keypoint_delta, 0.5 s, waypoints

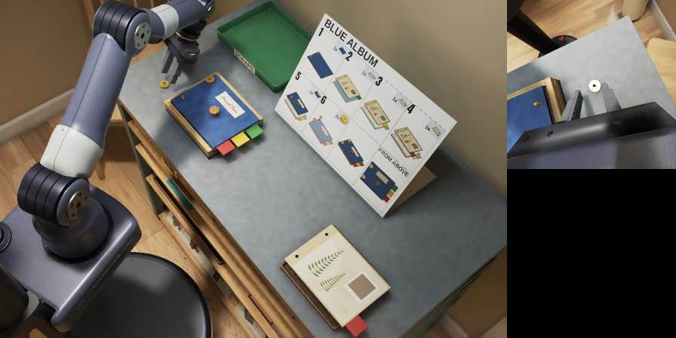R -245 1153 1044, -43 85 -30, -53 3 85, 38. Base. Camera 1196, -1 84 53, 100 1 0

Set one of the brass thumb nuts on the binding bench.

R503507507495495496489491492 B501499500
